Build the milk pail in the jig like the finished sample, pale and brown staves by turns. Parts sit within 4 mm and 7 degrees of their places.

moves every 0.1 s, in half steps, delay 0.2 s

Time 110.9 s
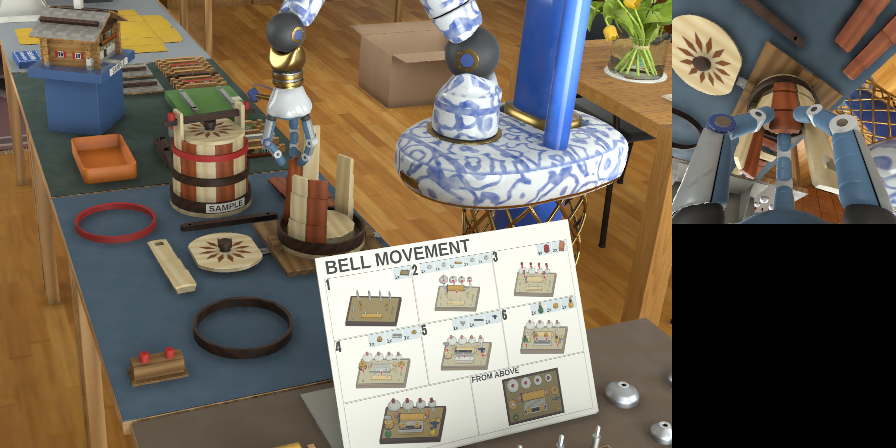C526 R487681692507600496591495541027t500479646i518511646m481511646e528567738

R502470389502540501500t500483500i515508500m486508500
R520486369504540501500t500485500i514508500m486508500
R535502364502536501500t500490500
R546514365502534501500m495503500
R555522369501532502500
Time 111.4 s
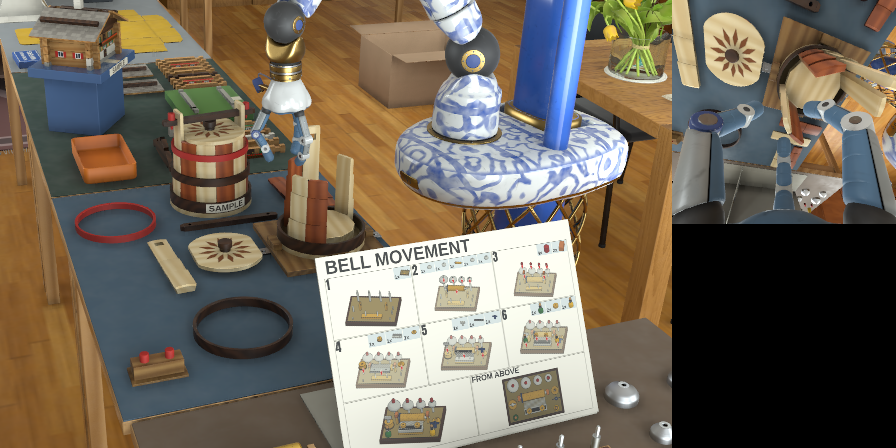C526 R486672669506600498599495513057t500463647i531518646m469518647e527567724

R562528371501530502500
R566536378501530502500
R570542383501530502500
R575548388499530504500
R577554394499530504500
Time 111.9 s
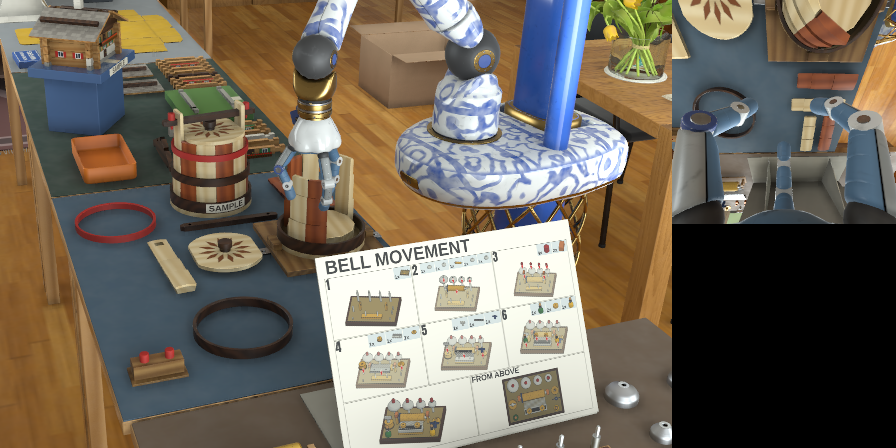C526 R501679636504600500599496484068t500458647i536521646m464521646e526575701

R580564403501532502500
R583576415501534502500
R581584436499534502500
R577586456499532502500
R560574476499528502500
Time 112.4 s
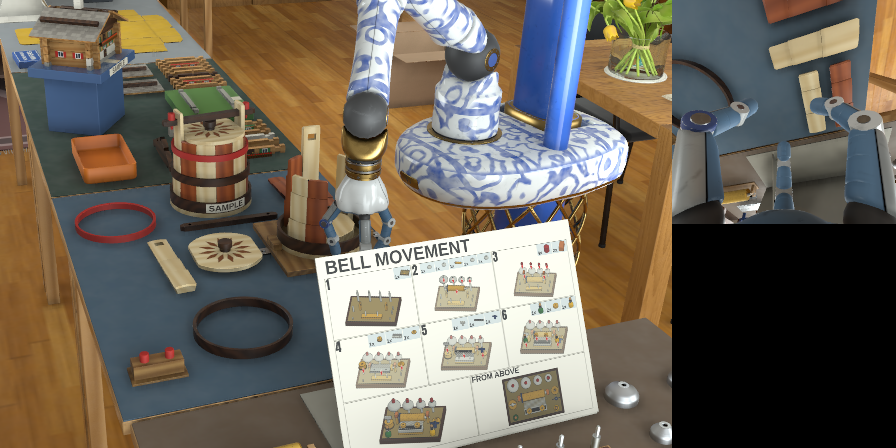C526 R521695610502600501590499457068t500458647i536521646m464521646e532587676

R539554491499520502500
R521530500499512502500
hold
hold
R500500500
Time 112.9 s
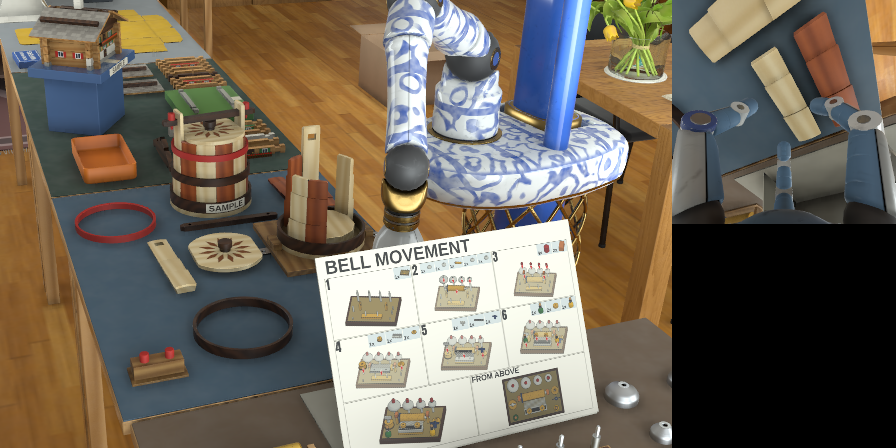C526 R535711604499600501579501439068t500458647i536521646m464521646e539595664

hold
hold
hold
R500504500
R499514498499500498500
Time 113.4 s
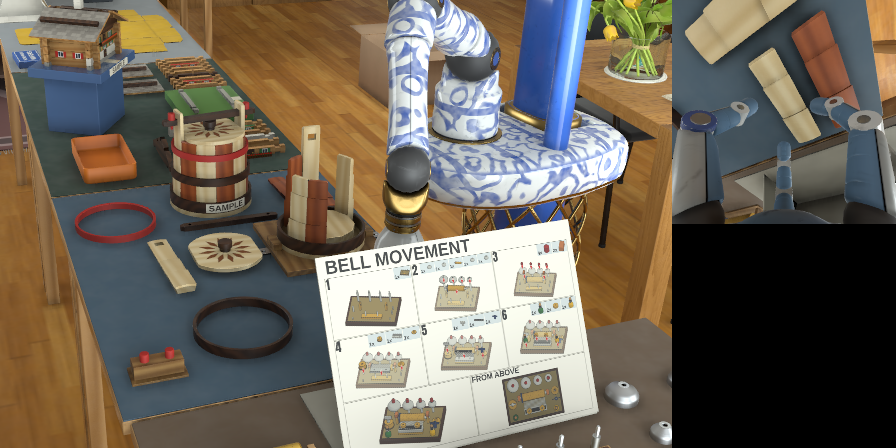C526 R535712604499600501579501438068t500458647i536521646m464521646e539595664

R499526498
R498532499
R498534499
R499530498
R500522500
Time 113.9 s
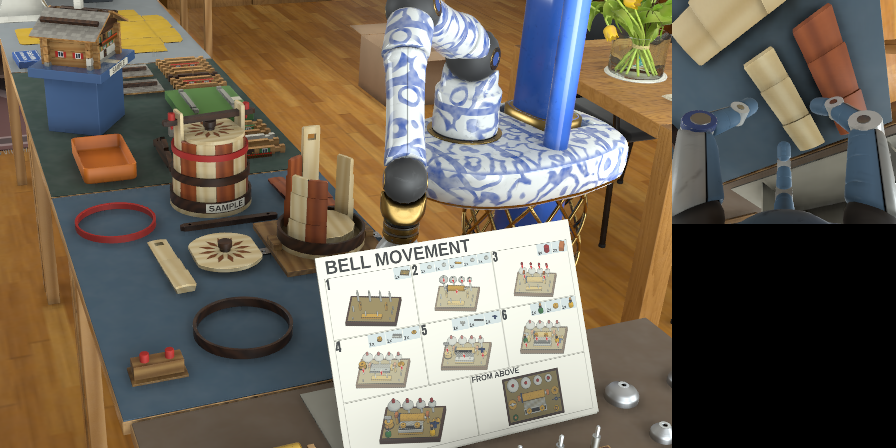C526 R534717603500600501579501438068t500458647i536521646m464521646e538599663

R501512502
hold
hold
hold
Rt500506500i495498500m505497500
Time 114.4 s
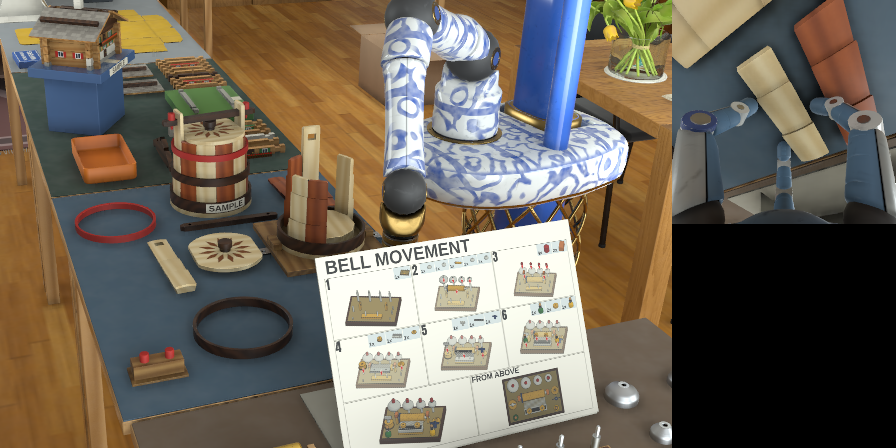C526 R535721603500600501579501438068t500458647i536521646m464521646e538602661

Rt500511500i490495500m510495500
Rt500512500i490494500m510494500
Rt500503499i496497499m504498499
Rt500504498i491495497m507496497
Rt500507497i485491495m512495496
Rt500509497
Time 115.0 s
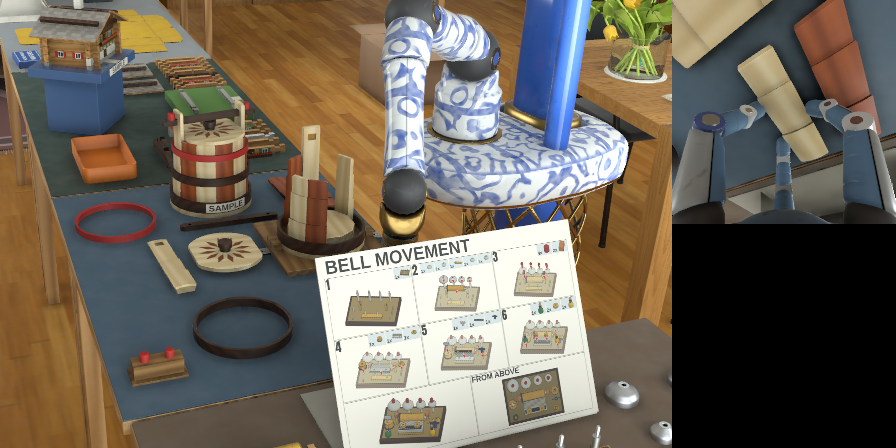C526 R535721603500600501579501438052t500467646i531518647m471516646e538602661

R500500500t500510498i484491495m512497497
Rt500508498i483490494m511500497
Ri485491495m510501498
Ri485490495m510502498
R500496500
R498490501502500499500m511503498
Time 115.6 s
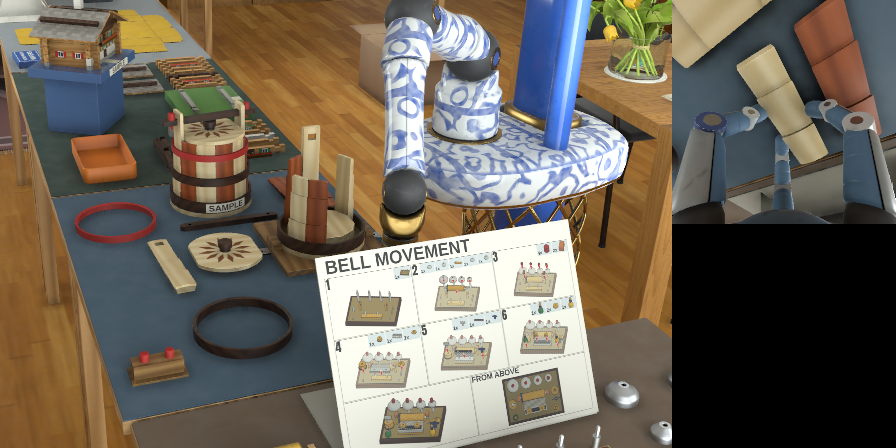C526 R535722603500600501579501438045t500472645i530518646m475511645e538602661

R497478505508498506500
R497464511515494514500
R497450524526490524500m509496496
R492440544537486535500
R485436569547486540500
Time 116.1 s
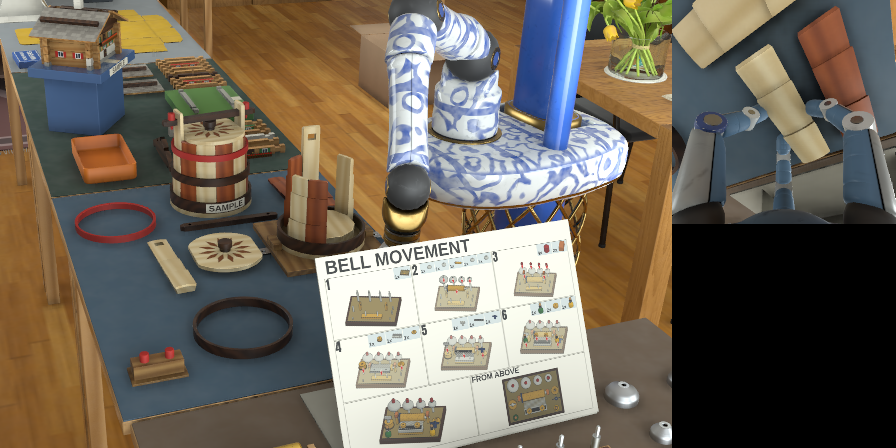C526 R534717604495600506580507440045t500472645i532518647m476513645e541600661

R479436592552486543500m508499498
R474440610554486542500
R471448621554486542500m508502498
R469456626556486540500
R467462627557488537500
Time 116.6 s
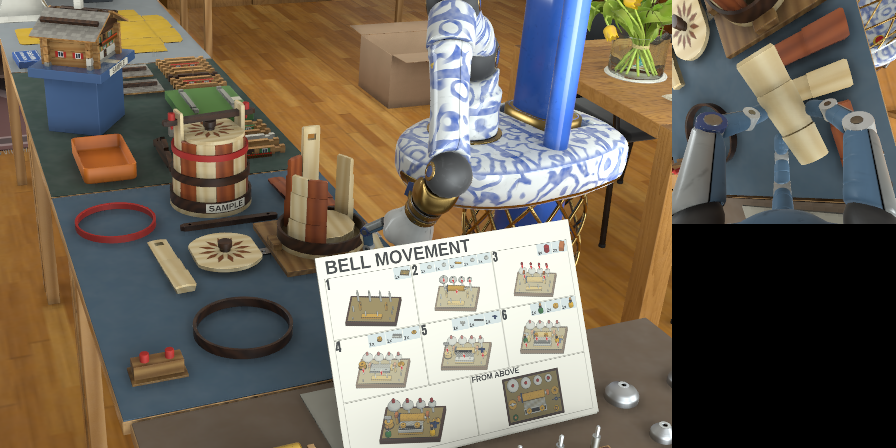C526 R528702624462583540576553462043t500473645i531518647m477509644e556593658

R467472622559490539500
R469480614562492540500
R474490595559494537500
R480498573554496534500i484489494m508503498
R486504550546498528500
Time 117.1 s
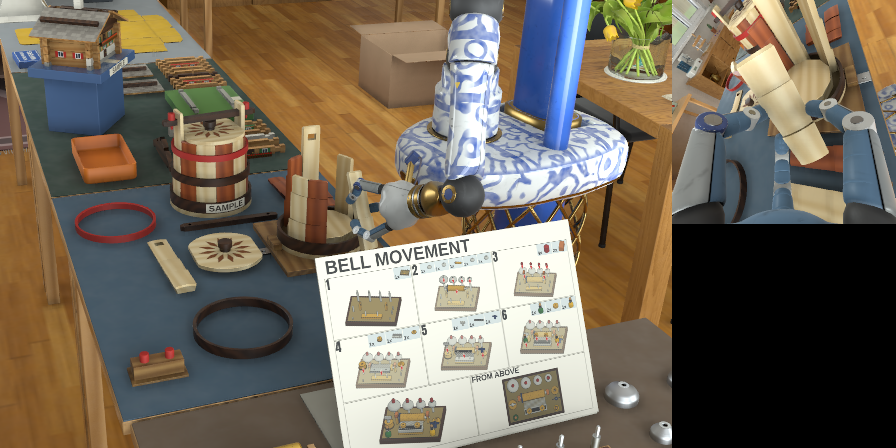C526 R519691656434538565554584505043t500473645i531518647m477510644e565596655

R491508528533500519500
R496506514518500511500
hold
hold
hold
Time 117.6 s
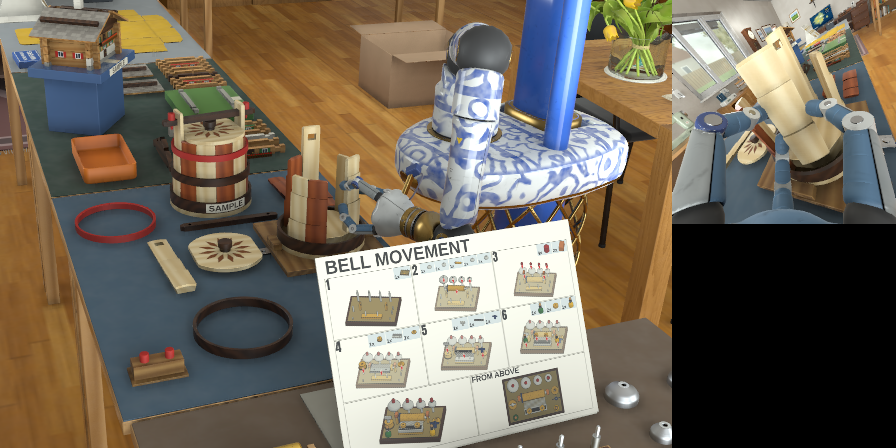C526 R516691668429500570535587536043t500473645i531517647m477510644e569613647

hold
Ri484489494m508504498
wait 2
R500504500502502499500i483491495m507498498
R500508500504504499500
R500514500503504497500
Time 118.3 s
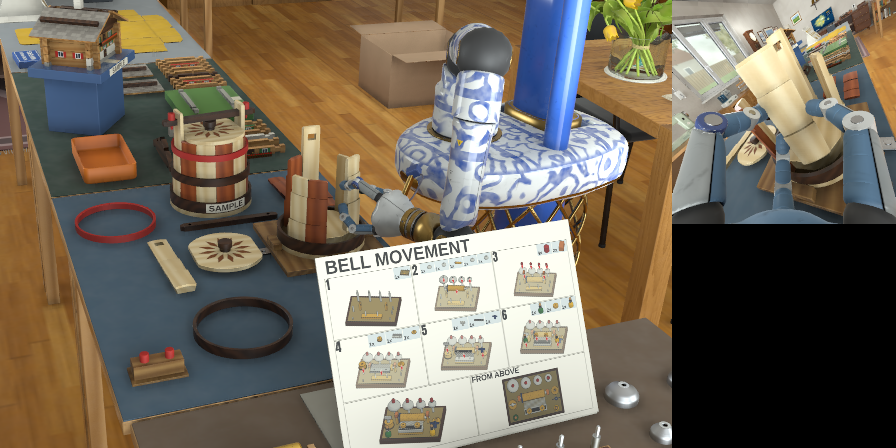C526 R516691668429499570535587536043t500473645i532517647m478511644e569613647

R500516500503504497500
R500518500
R500522500i485490495m509501498
R501526502
R500528500
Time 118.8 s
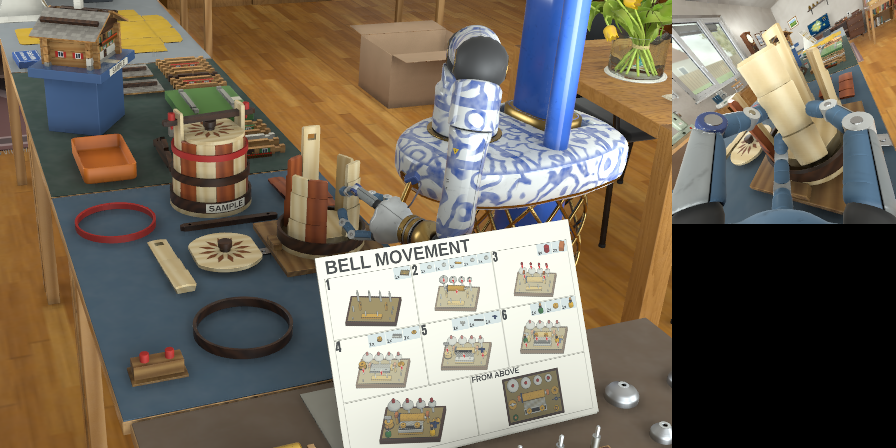C526 R516694668431498572537585537042t500473645i531518647m477509644e567618646

R500524500
R500516500
R500508500i485489495m509502498
hold
hold
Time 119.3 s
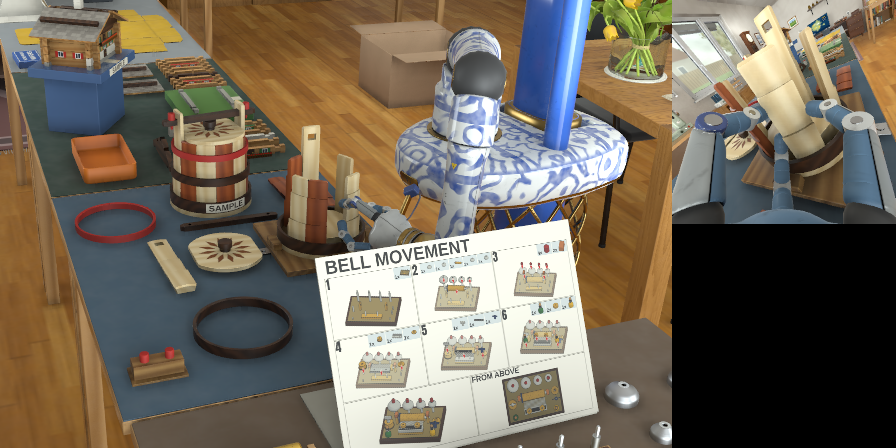C526 R516700668431498572537585538042t500473645i531518647m477509644e567623645

hold
Rt500503499i492494498m504501499
Rt500499500i499500500m500499500
Ri501500500m499500500
Rt500498500i501501500m498501500
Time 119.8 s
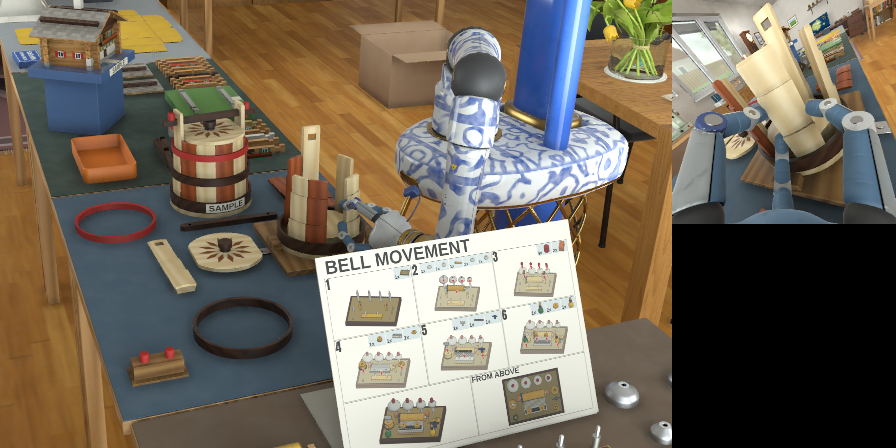C526 R516701668431498572537585537042t500473645i532518647m478509644e567624645

Rt500498500i501501500m498502500
Rt500497500i502501499m497503500
Rt500490501i507504499m490508501
Rt500484501i510506499m485511502
Rt500486501i507504500m486510502
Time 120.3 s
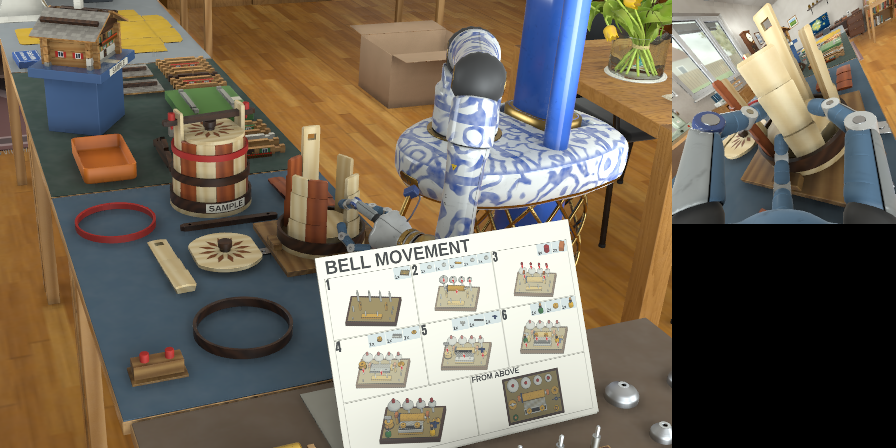C526 R516701668431498572537585537048t500470645i534519647m475510644e567624645

Rt500491501i502502500m489509501
Ri499500500m490510501
Rm489511501
Rm489512501
Rm489513500
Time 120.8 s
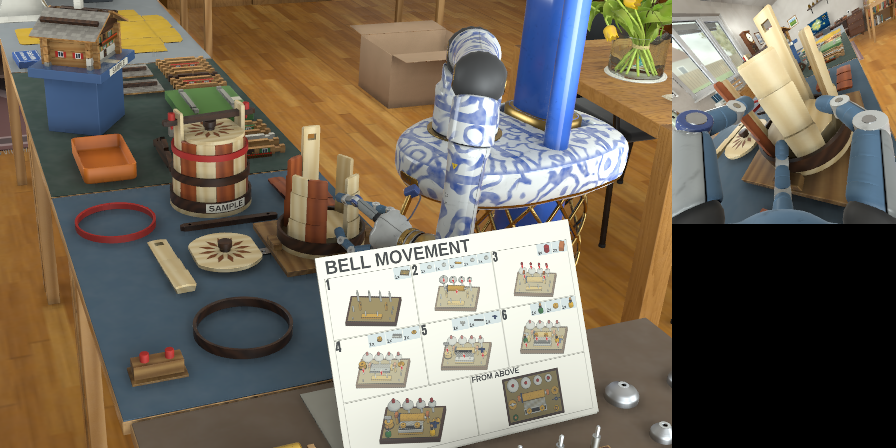C526 R516700668431498572537585537073t500453647i541524646m465517646e567623645

R501504502m489513500
R504504499m490513500
R513500488496500501500m490513500
R527492477487502504500m490514499
R535474469469504507500t500506500i495497500m506499500
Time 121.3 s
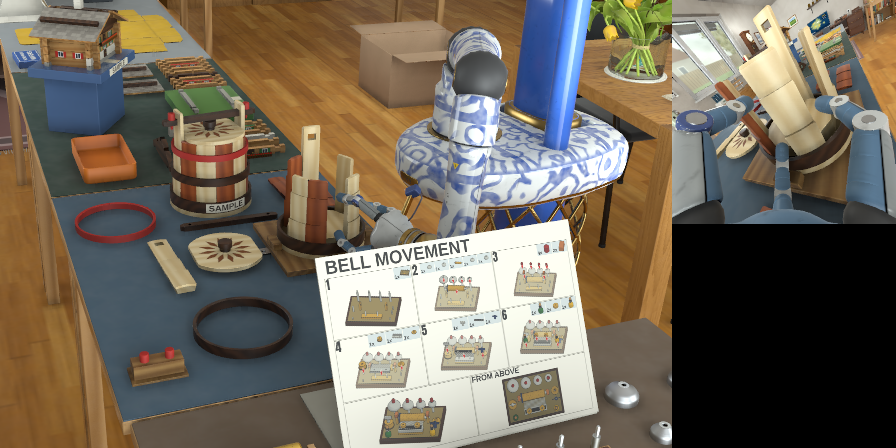C526 R517700667431499572537586536077t500453647i541524646m460521647e568623645

R540456465446506514500t500511500i490494500m509493500
R535442469425512520500t500512500i490494500m509491500
R527434477411520522500t500512500i490494500m508493500
R514434490404530522500t500512500i490494500m510493500
R502438501404538520500t500505500i491495500m510494500
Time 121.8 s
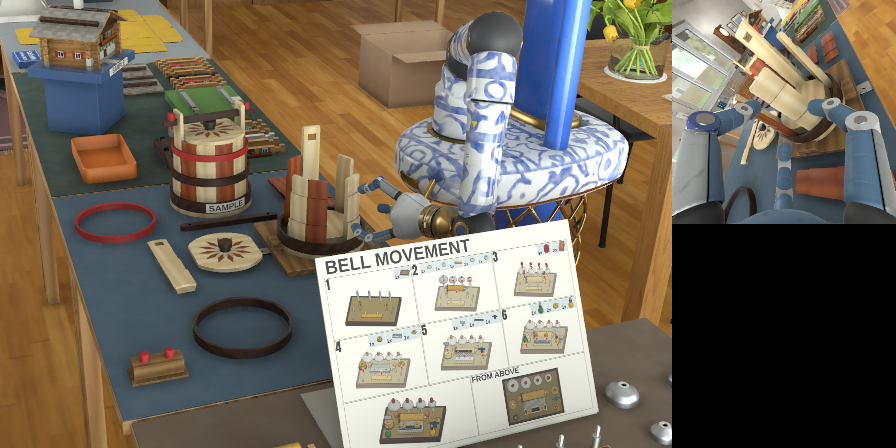C526 R525691659434523571526596493062t500464647i532519647m463522647e573607649

R491446513408546519500t500505500i496497500m511494500
R485454521411554516500t500501500i499499500m501500500
R479462527415562510500t500506498i495497498m504498498
R476468530418568506500t500501500i498499500m502499500
R472476533425572499500t500502499i497499499m504498499
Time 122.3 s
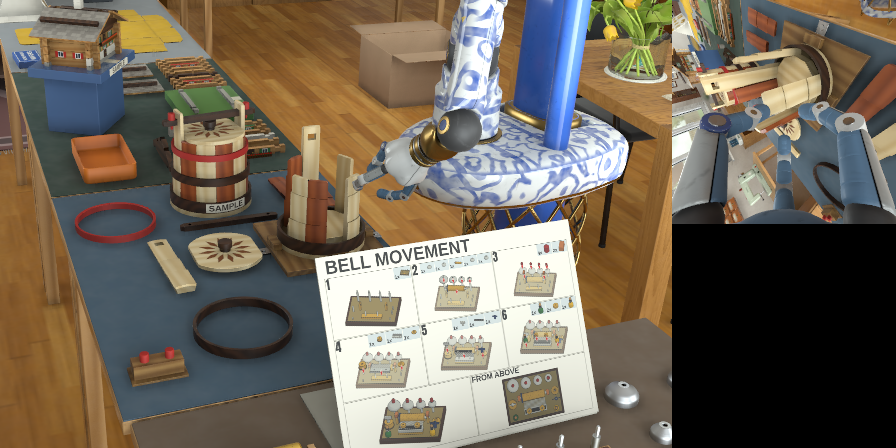C526 R525679661451568554491558419041t500473647i524514647m474515647e571574671

R472482533429576494500t500504499i494497498m508495498
R474490531436580490500t500499501i500500501m501499501
R477496528441584484500t500500501i499500500m500499500
R482506522450578479500t500497501i503502501m498501501
R486518517461566480500
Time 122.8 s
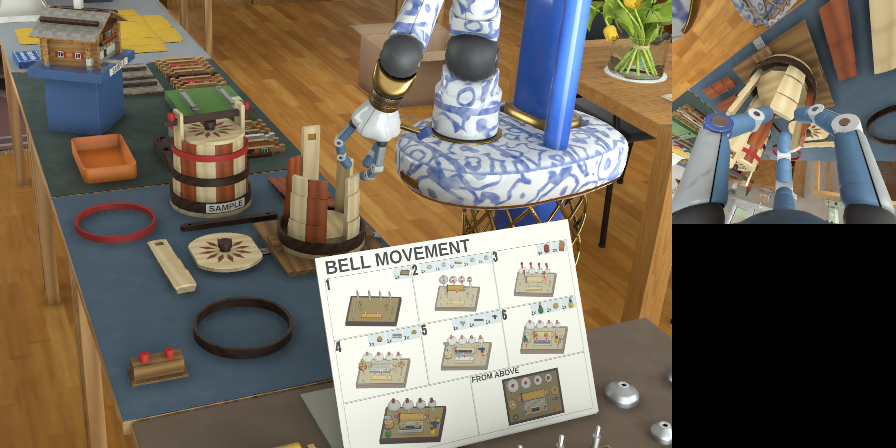C526 R519675668481595524433506426031t500477646i519511646m479512646e565558698

R490530509473548485500i502501501
R495534504485528490500
R499530502492512494500
R501522502
R502512499500500500500t500505500i495497500m504498501
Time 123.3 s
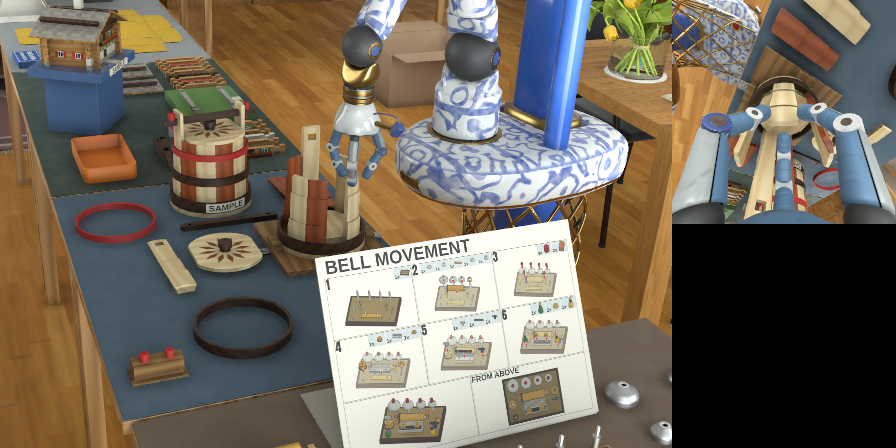C526 R517682670501600501407501462035t500474647i522513647m478513646e559557704

R502504499t500511500i490494500m509495501
Rt500512500i489493500m510494500
Rt500506500i495497499m506497499
Rt500504498i494496497m506496497
Rt500507496i490494494m510494494
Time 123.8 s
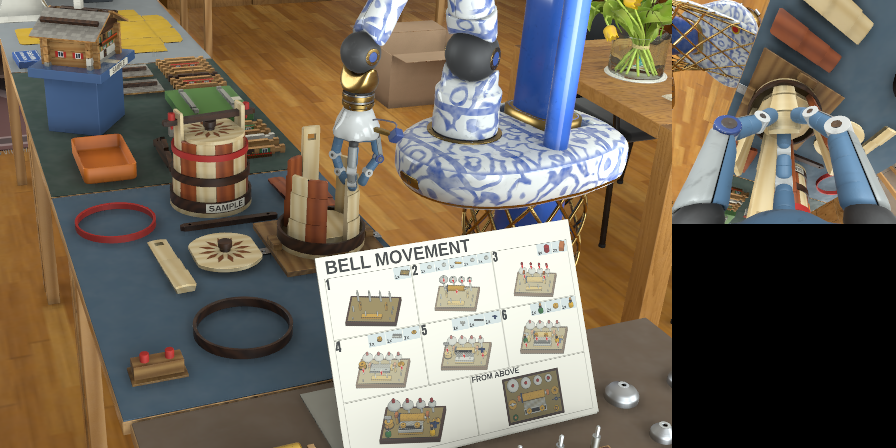C526 R517684671501600501407501463016t500485647i513508647m485508647e557558702

Rt500511495i486492492m514492492
Rt500509496i488494494
Ri491499497m514491493
Ri493501497
Ri492502497
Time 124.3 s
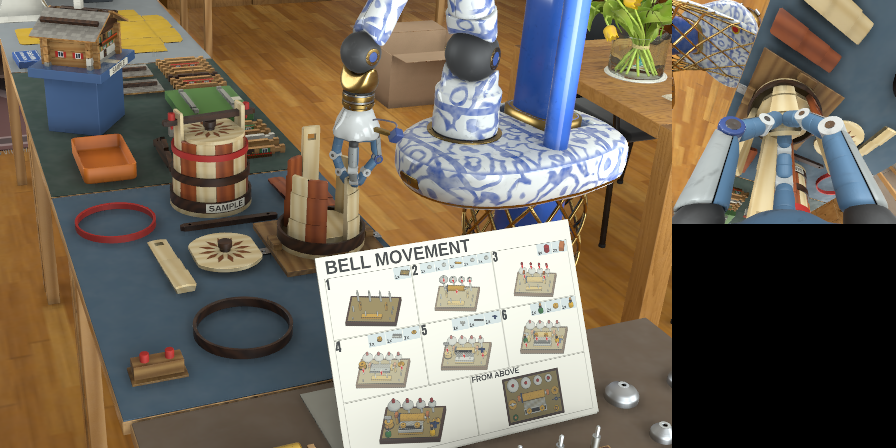C526 R517684670501600501407501463006t500490644i508501643m487508646e557558702

Rm513490492
Ri492503497
R500496500
R500488500
R498478494500504500500
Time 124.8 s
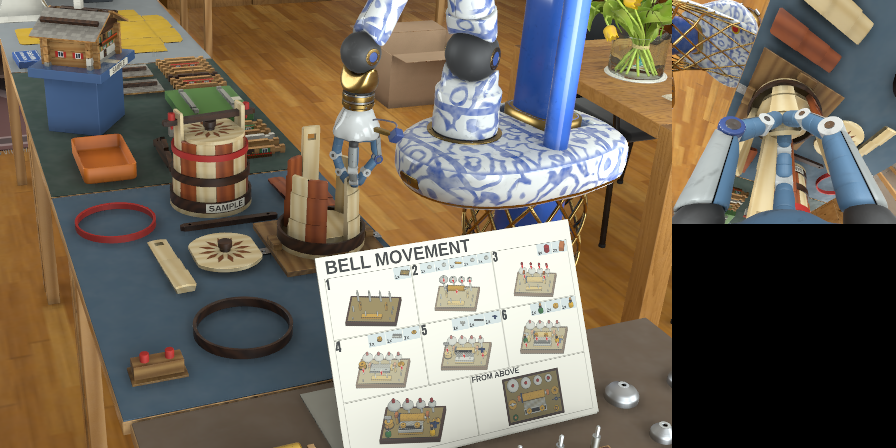C526 R517684670501600501407501463006t500490644i508502644m487508646e557558702

R493468483500512500500i491504497m513489491
R482464461499528498500
R468464434499550498500
R451472412499574498500
R436480404501592498500i492504497
